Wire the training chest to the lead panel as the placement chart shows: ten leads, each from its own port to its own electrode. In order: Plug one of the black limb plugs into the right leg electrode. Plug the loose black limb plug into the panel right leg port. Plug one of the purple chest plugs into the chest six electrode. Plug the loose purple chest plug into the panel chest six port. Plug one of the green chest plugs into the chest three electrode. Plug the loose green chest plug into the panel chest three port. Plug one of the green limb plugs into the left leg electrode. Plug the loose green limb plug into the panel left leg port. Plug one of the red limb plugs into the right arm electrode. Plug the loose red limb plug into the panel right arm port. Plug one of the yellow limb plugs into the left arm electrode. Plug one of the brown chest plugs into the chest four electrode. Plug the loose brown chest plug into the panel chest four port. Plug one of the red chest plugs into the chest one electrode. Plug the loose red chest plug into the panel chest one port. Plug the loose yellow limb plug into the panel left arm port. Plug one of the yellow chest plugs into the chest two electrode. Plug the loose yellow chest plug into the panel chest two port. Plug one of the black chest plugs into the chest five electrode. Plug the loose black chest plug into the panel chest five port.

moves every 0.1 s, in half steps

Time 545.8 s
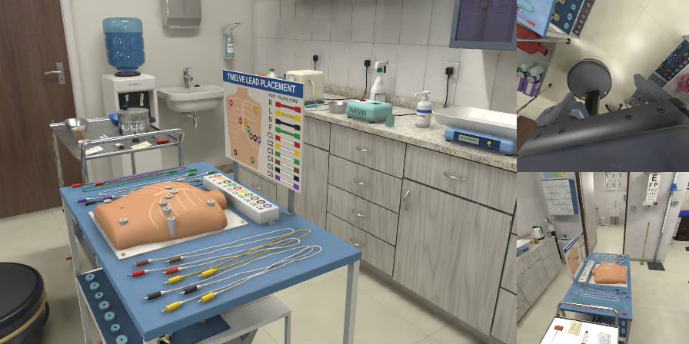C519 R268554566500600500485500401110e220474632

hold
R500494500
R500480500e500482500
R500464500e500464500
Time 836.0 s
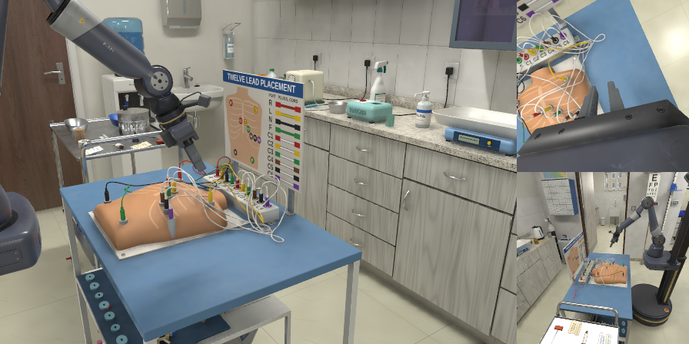C519 R465586502538592512537497407021e390471469

R448502397499512514500
R448510399498516516500
R449516402498516516500
R461518423499514514500
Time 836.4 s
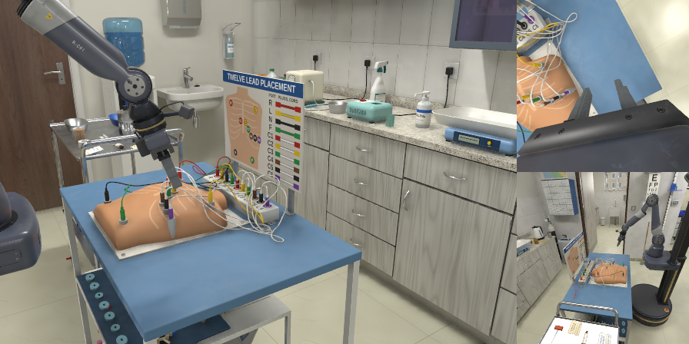C519 R453588480528596508527499404049e384467460

R472514444500512510500
R487508470
R496504489498502501500
hold
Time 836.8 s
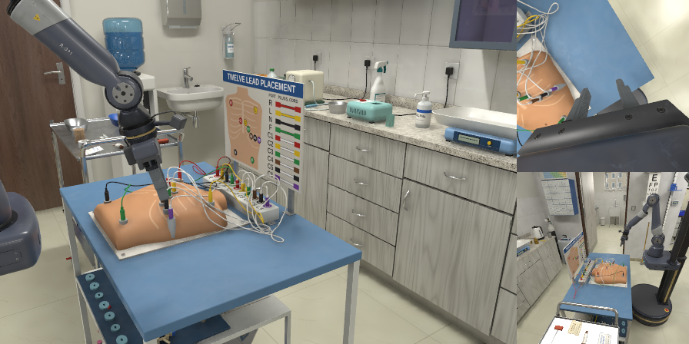C519 R450590472524597506522500402050e384467458

hold
hold
hold
hold
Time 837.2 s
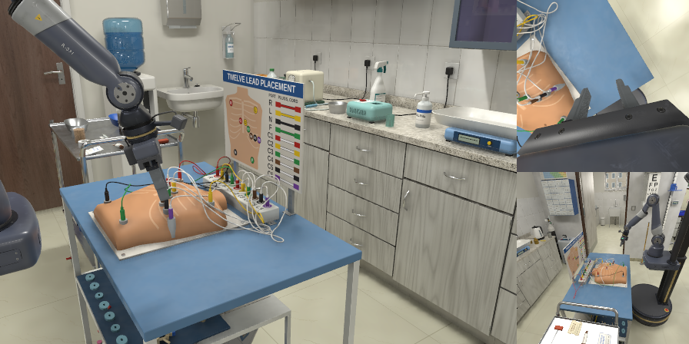C519 R450590473524597505522500402050e384467458

R500500500
hold
hold
hold
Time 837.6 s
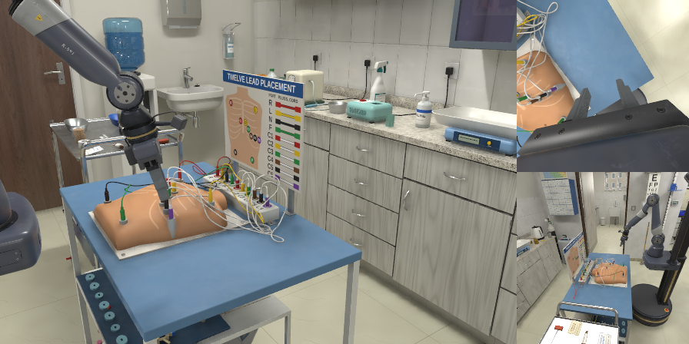C519 R450590473524597505522500402050e384467458

done
